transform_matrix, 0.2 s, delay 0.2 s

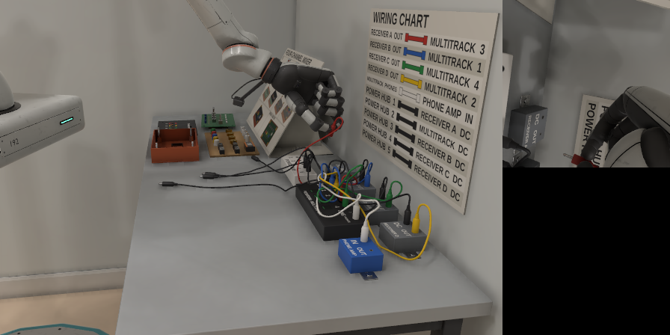R 727 350 134, 62 -53 -57, 62 79 -6, 0, tips 24 53 155, 26 78 157, 9 64 89, -14 61 80, -31 59 72. Base. Camera 754 -726 422, -20 92 -34, 98 21 0
matrix: -0.481 0.616 0.624 0.727 0.318 0.786 -0.530 0.350 -0.817 -0.056 -0.574 0.134; gripper: 0.000; thumb: 0.024 0.053 0.155; index: 0.026 0.078 0.157; middle: 0.009 0.064 0.089; ring: -0.014 0.061 0.080; little: -0.031 0.059 0.072
base: 0.000 0.000 0.000

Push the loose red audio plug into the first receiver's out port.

matrix: -0.533 0.569 0.626 0.777 0.380 0.822 -0.424 0.356 -0.756 0.012 -0.654 0.085; thumb: 0.026 0.064 0.150; index: 0.028 0.067 0.151; ring: -0.014 0.062 0.080; little: -0.031 0.059 0.073
